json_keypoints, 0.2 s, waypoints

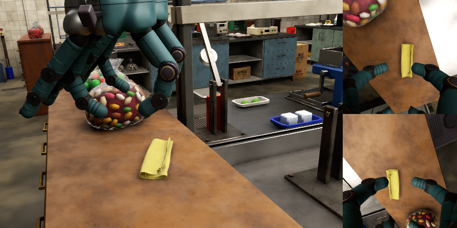R 705 22 1193, 2 0 -100, -90 44 -2, 59, tips 0 -44 219, 37 164 207, 0 43 222, -37 164 207. L 784 189 1194, 3 0 -100, 90 -44 2, 60, tips 0 45 219, 37 -164 207, 0 -43 222, -37 -164 207. Camera 607 -548 1374, 30 90 -32, 94 -33 -4
{"right": {"points": [701.8, 22.4, 1313.3, 740.1, 4.9, 1194.2, 669.1, 39.8, 1192.5], "thumb": [0.0, -44.4, 219.0], "index": [36.8, 164.0, 206.8], "middle": [0.0, 43.1, 222.1], "ring": [-36.8, 163.8, 206.6]}, "left": {"points": [780.9, 188.9, 1313.8, 819.7, 171.3, 1194.8, 748.1, 206.3, 1193.0], "thumb": [0.0, 45.2, 219.3], "index": [36.8, -164.0, 206.6], "middle": [0.0, -42.9, 222.2], "ring": [-36.8, -164.4, 206.5]}}

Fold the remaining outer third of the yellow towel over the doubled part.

{"right": {"points": [688.5, 14.7, 1326.7, 724.8, -3.7, 1206.7, 651.8, 32.2, 1206.7], "thumb": [0.0, -46.3, 220.0], "index": [36.9, 164.4, 206.4], "middle": [0.0, 42.9, 222.4], "ring": [-36.9, 163.9, 206.5]}, "left": {"points": [771.0, 190.0, 1327.1, 808.5, 172.3, 1207.3, 734.8, 208.1, 1207.0], "thumb": [0.0, 46.2, 220.3], "index": [36.9, -164.1, 206.5], "middle": [0.0, -42.8, 222.5], "ring": [-36.9, -164.4, 206.6]}}
